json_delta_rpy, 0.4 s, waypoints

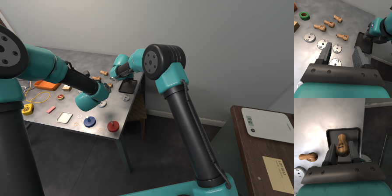R 793 -11 57, 34 -9 -94, -26 -97 0, 33. L 670 155 133, 89 -11 -44, -11 -99 2, 59. Camera 47 -13 699, 65 -11 -75, -17 -99 0

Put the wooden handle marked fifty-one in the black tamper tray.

{"right": {"position": {"x": -20.3, "y": 5.2, "z": -20.6}, "rotation": {"roll": 1.1, "pitch": 3.4, "yaw": 0.0}, "grip": 0.24}, "left": {"position": {"x": 3.9, "y": 19.3, "z": 10.6}, "rotation": {"roll": -0.6, "pitch": -0.9, "yaw": 1.8}}}
